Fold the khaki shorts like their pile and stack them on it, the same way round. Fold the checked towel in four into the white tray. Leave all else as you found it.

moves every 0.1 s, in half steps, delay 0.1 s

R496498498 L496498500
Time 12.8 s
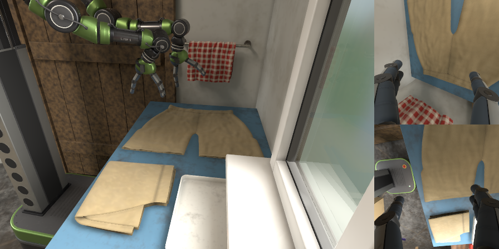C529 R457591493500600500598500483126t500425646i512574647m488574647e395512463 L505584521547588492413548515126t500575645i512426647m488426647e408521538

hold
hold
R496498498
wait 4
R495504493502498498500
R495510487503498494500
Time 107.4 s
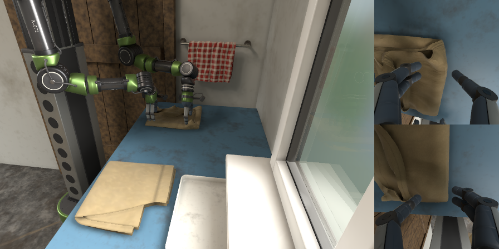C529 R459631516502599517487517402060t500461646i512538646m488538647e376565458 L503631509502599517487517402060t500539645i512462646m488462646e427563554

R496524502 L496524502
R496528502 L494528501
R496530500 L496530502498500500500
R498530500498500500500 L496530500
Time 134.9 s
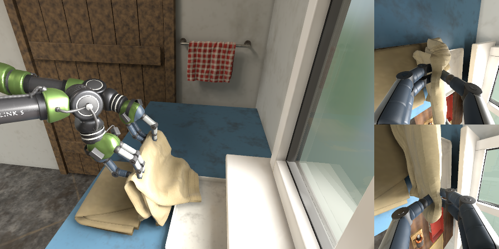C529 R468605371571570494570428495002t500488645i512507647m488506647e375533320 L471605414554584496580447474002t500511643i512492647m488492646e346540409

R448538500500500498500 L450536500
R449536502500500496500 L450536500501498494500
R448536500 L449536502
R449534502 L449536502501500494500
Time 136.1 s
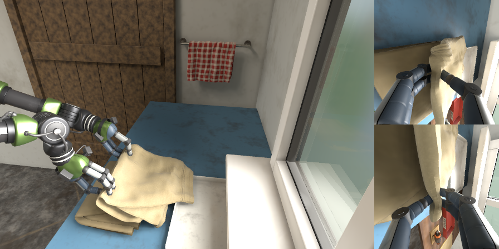C529 R445622372574567494566425495002t500488645i512507647m488506647e363537315 L448622416561579495576440474002t500511643i512492646m488492646e332539406

R447532502500500498500 L447530502499500494500
R445532502500500496500 L447532502
R447530502 L449530502500500496500
R451526502500500496500 L451528502500500496500
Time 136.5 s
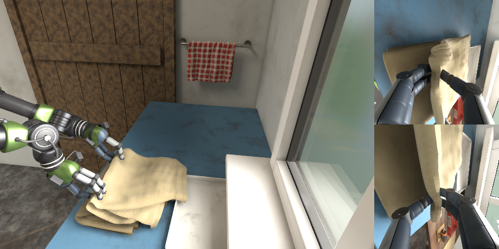C529 R436628372575565494565424495002t500488645i512507647m488506647e360538314 L440628416563577495574438475002t500511643i512492646m488492646e330539404

R456524501 L455524503500500496500
R462520500 L460520501498500496500
R468516500500500498500 L468516500
R474512501 L474512501500500496500
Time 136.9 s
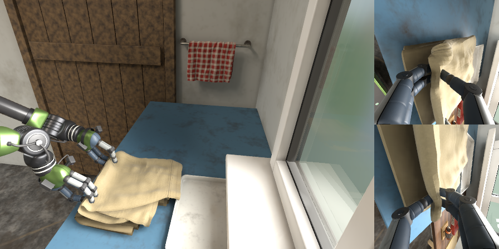C529 R430632373576564494564423495002t500488645i512507647m488506647e357538313 L433632417565576495573436475002t500511643i512492646m488492646e328539403

R480510500 L480508500
R486506500 L486506500500500498500
hold
R494500499 L494500499
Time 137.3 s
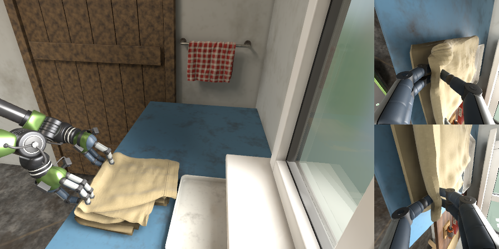C529 R427633373577564494564423495002t500488645i512507647m488506647e357538313 L430633417566575495572435475002t500511643i512492646m488492646e328538402

hold
hold
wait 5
R494500499 L494500499
R490502499 L490502501
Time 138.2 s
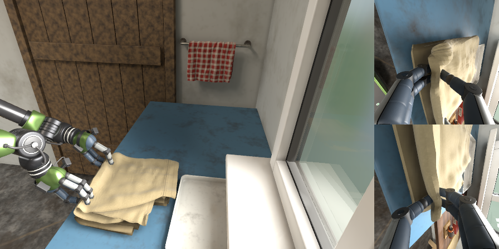C529 R427633373577564494564423495002t500488645i512507647m488506647e356538313 L430633417566575495572435475002t500511643i512492646m488492646e328538402

R486504500 L488504501
R484504500 L486504500
R484504500 L486502500
R484504500 L486502500
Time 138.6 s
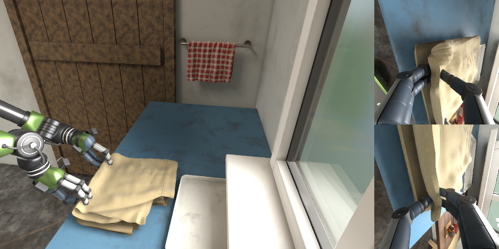C529 R425634373577564494564423495002t500488645i512507647m488506647e356538313 L429634417566575495572435475002t500511643i512492646m488492646e328538401

L490502501
hold
hold
L498498500
hold
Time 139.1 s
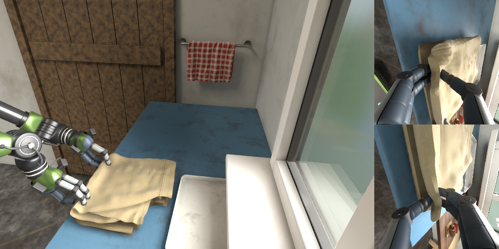C529 R423635373577564494564423495002t500488645i512507647m488506647e356539313 L427635417566575495572435475002t500511643i512492646m488492646e328538401

hold
Rt500527484i500478488m500477487 Lt500476486i500522488m500520489
Rt500512493i500493494m500493494 L498496500t500490495i500507495m500506495
R498496500t500494500i500510499m500511499 Lt500507501i500491500m500490500
Rt500487501i500516500m500517500 L498496500t500514502i500485500m500485500
R498494500t500485502i500517501m500518501 L498496500t500516503i500484501m500485501
Rt500488501i500511500 L498496498i500489500
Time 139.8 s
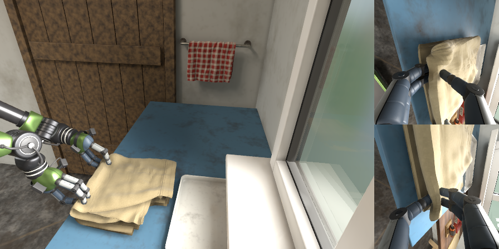C529 R423634373577564494564423495015t500483644i512515646m488515646e356539313 L427634417566575495572435475015t500517644i512485646m488484646e327538400

Rt500496500i500504500m500504500 L498496498t500504500i500496500m500496500
Rt500501500 Lt500499500
R496498500t500502500i500499501m500498500 L496498500i500501500m500501500
R494498499i500499500 L494498499t500499500
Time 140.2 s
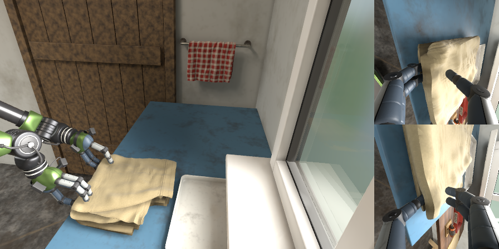C529 R423634373577564494564423495034t500474645i512525646m488525647e355539312 L427634417566575495572435475034t500526646i512475646m488475646e327538400

R490498499i500499500 L490498501
R486498500 L486498500
R482500502 L480500502
R476500501 L476500501
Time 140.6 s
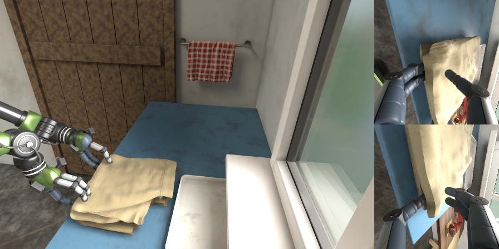C529 R422634374577564494564423495033t500475645i512524647m488524647e355539312 L426634418566575495572435475032t500525646i512476646m488476647e326538400

R470498503 L470498503
R468496502 L467496504
R464494502 L465494504
R463492504 L463492504
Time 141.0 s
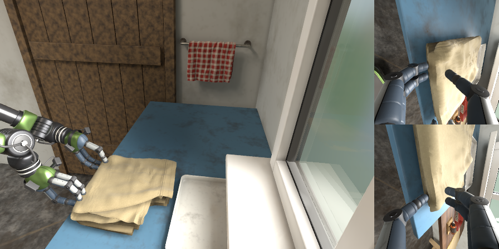C529 R418634374577564494564423495033t500475645i512524647m488524647e354539311 L421634418566575495572435475032t500525646i512476646m488476647e325537397

R463490504 L464488502
R467486504 L465486504
R471484503 L471484503
R478484501 L478484501
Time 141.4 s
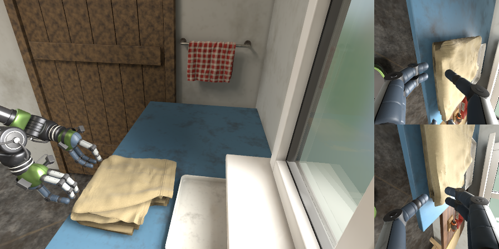C529 R412632375577564494564423495033t500475645i512524647m488524647e352539309 L416632419566575495572435475032t500525646i512476646m488476647e323536392

hold
L492494499
hold
hold
